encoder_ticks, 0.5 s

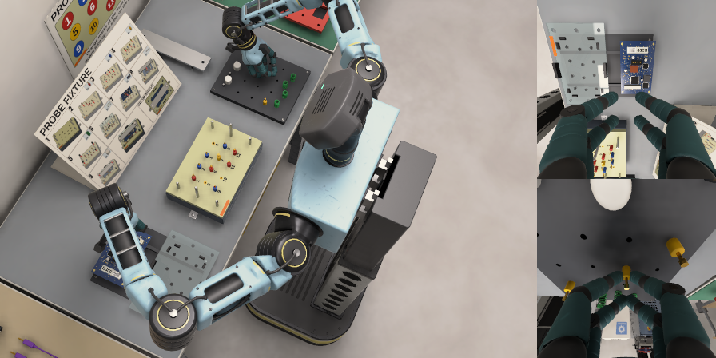R joints 92 59 -122 91 -76 87 -67, 365 -355 28, -50 -4 -87, 8 -100 0, 5, tips 19 -11 130, 19 11 131, -19 5 130, -19 -5 130. L joints 117 63 -118 106 -80 83 39, 461 299 179, 0 0 -100, 100 -2 0, 22, tips 19 19 131, 19 -19 131, -19 -19 131, -19 19 131. Torso joints 769. Base. Camera 11 568 1672, 12 -34 -93, -91 -42 4
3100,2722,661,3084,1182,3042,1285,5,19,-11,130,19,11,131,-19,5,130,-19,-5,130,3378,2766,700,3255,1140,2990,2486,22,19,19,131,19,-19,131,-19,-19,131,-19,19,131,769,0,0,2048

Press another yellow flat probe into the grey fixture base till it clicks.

3144,2736,683,3148,1199,3088,1345,0,19,19,112,19,-32,97,-19,-33,97,-19,32,97,3378,2766,700,3256,1139,2990,2486,22,19,19,132,19,-19,131,-19,-19,131,-19,19,131,769,0,0,2048
